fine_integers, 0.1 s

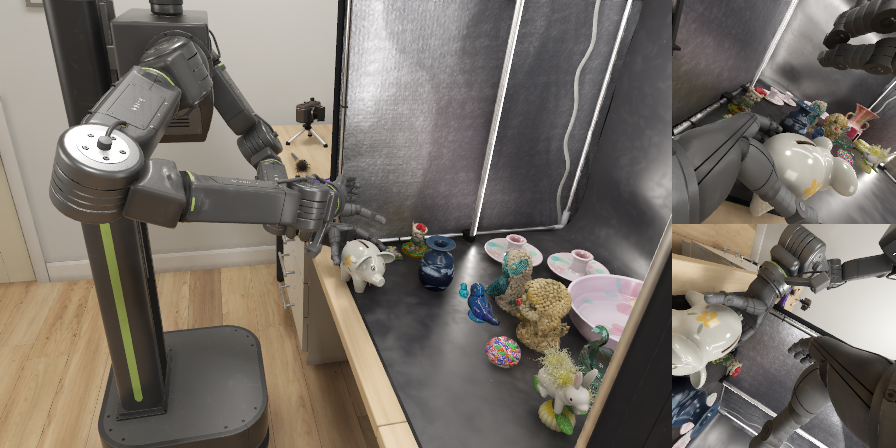R 401 -315 924, 94 14 -32, -17 99 -5, 81, tips 13 -22 97, 18 98 99, 3 99 100, -10 98 97, -23 96 80. L 402 -293 805, 32 -90 -29, -94 -34 0, 81, tips 13 19 99, 18 -93 102, 3 -93 103, -11 -90 102, -23 -86 87. Camera 132 -1100 1322, 23 86 -47, 97 -23 5
40136,-31461,92421,-1904,18858,677,8060,1273,-2235,9685,1776,9812,9867,324,9935,9954,-1027,9801,9738,-2345,9557,8008,40225,-29297,80473,17062,-11980,12684,8060,1307,1867,9869,1775,-9323,10200,326,-9303,10306,-1061,-8963,10152,-2279,-8585,8686

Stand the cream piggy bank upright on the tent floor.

39949,-31912,92092,-339,20048,400,8060,1273,-1935,9785,1778,9762,9962,355,9728,10059,-1033,9760,9768,-2334,9539,8054,39990,-28800,81685,17065,-11980,12680,8060,1307,2067,9769,1775,-9682,9944,328,-9778,10034,-1061,-9763,9752,-2324,-9191,8309
